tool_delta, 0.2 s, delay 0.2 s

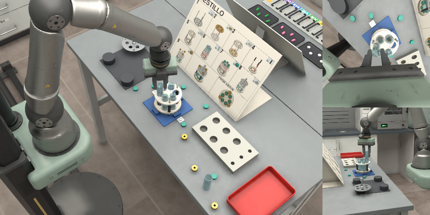R -6 1021 837, 0 100 0, 99 0 13, 25. Base. Camera 2004, 0 81 59, 100 0 0

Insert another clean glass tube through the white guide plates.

R500500532500500500494 B500500500
